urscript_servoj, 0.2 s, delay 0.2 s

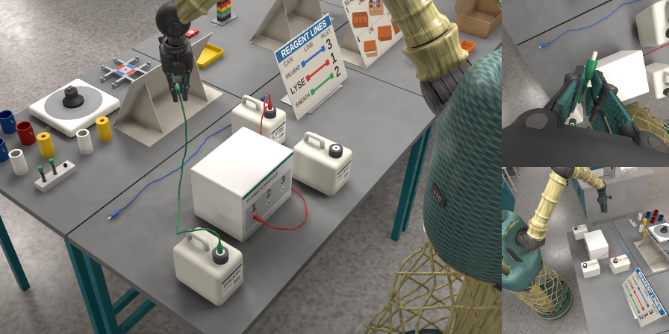R joints 153 25 -12 100 -29 -49 88, 695 -548 452, 1 -11 -99, -100 2 -1, 14. Torso joints 815. Base. Camera 849 807 1396, -19 -72 -67, -97 26 0
servoj([2.6779, 0.4338, -0.2144, 1.7387, -0.5142, -0.8498, 1.5358])
rq_move(224)
set_torso([0.815])
set_base([0.000, 0.000, 0.0000])

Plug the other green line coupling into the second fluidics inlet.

servoj([2.8007, 0.3629, -0.1262, 1.8554, -0.5185, -0.8998, 1.4898])
rq_move(239)
set_base([0.000, 0.000, -0.0003])
